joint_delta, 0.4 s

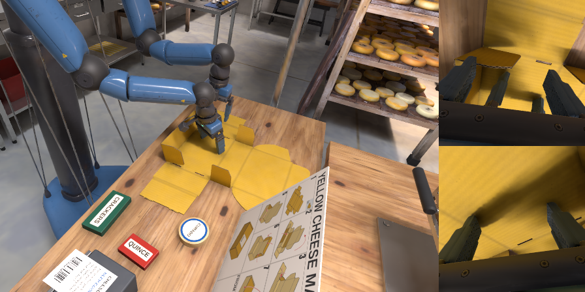R joints -27 21 67 9 -75 -35, 540 56 18, 15 25 -96, -86 50 0, 93. L joints -10 14 91 0 -108 -79, 504 135 89, -3 0 -100, 100 1 -3, 94. Torso joints 736. Base. Camera 770 -690 643, -20 75 -63, 93 36 13

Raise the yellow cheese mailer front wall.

R499504470499520494501 L508538430498543490500 T498 B500500500
